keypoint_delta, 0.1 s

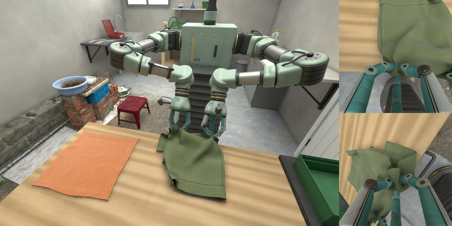R 36 453 526, -12 86 -49, 28 50 82, 7, tips 0 -6 144, 11 8 144, -11 8 143. L 184 453 490, -12 87 -48, -94 -26 -22, 6, tips 0 12 144, 8 -5 144, -11 -2 144. Base. Camera 1358, 0 57 82, 100 -1 0

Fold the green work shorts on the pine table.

R504518517495491485506510516t500525482i469480472m529481474 L504518517481495496520506505t500475483i470517471m534515471 B500500500
